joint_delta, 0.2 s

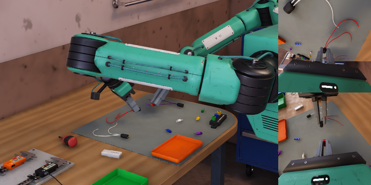R joints 99 33 -117 101 -58 24 -38, 596 5 55, 10 72 -68, 99 -14 0, 9. L joints 103 34 -117 89 134 -58 105, 609 103 58, -19 -49 -85, 94 -35 -1, 13. Torso joints 577. Camera -471 1184 657, 66 -67 -33, -72 -69 -3

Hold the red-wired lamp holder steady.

R499500500500500501499491 L519518478543480570605488
